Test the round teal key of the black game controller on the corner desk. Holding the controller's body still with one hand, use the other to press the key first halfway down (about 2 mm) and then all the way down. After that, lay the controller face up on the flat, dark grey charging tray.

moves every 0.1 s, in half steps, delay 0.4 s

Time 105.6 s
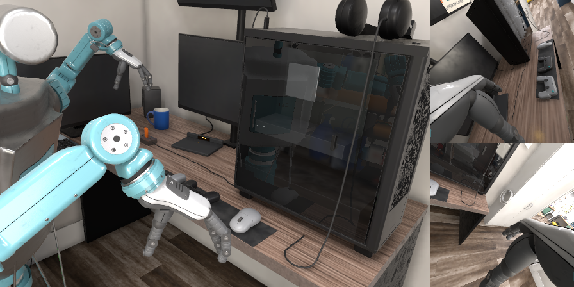C522 R494594368500600500600500504096t515488623i521606624m504606625e419578326 L428575571500600500400500496096t515512623i521394624m504394625e355578585

hold
Rt507504501i500503499m500501500
Rt537527501i501509496m500509499
Rt558557487i503525486m500522495
Rt551582467i505531479m500539482
Rt512589453i505530475m500536479
Rt487564462
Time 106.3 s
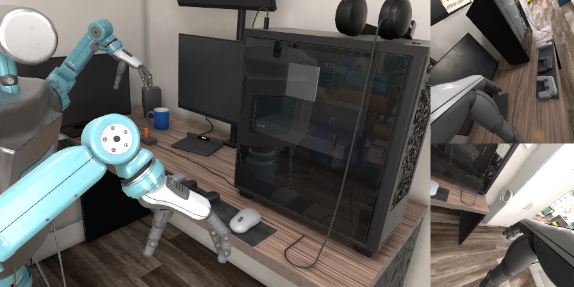C522 R494594368500600500600500504096t516489623i521606624m504606625e419578326 L428575571500600500400500496096t515512623i521394624m504394625e355578585

Ri501504496m500508493
Rt489510494i499498502m500499500
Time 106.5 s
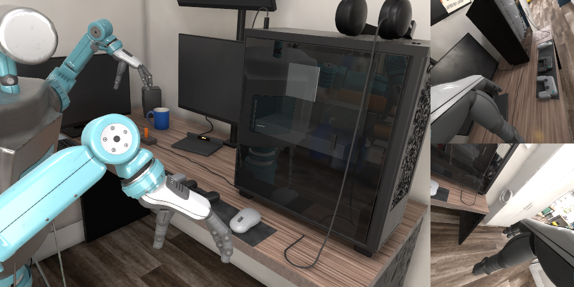C522 R494594368500600500600500504090t550510624i522614621m504616624e419578326 L428575571500600500400500496096t515512623i521394624m504394625e355578585

Rt494495505i493475519m500472517
Rt492480512i490441528m500426517
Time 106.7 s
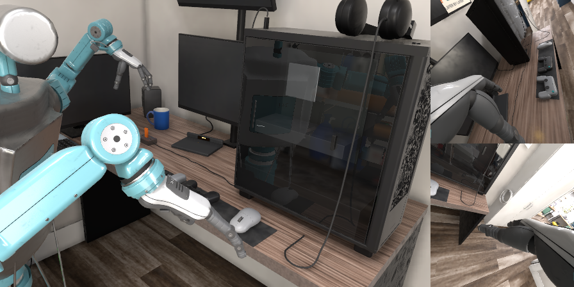C522 R494594368500600500600500504058t580567596i526636605m504643611e419578326 L428575571500600500400500496096t515512623i521394624m504394625e355578585

Rt482466511i492420520m502401482
Rt471456501i497435507m502423455
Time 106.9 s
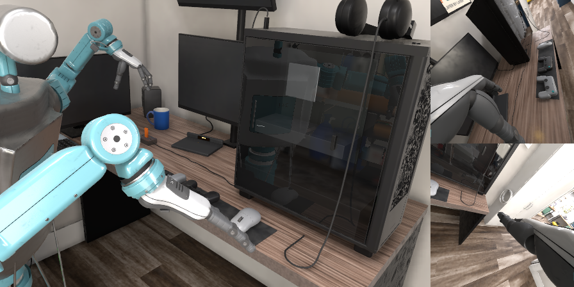C522 R494594368500600500600500504033t564598577i527641600m504651604e419578326 L428575571500600500400500496096t515512623i521394624m504394625e355578585

Rt471462493i500464498m503464454
Rt481476493i501487498
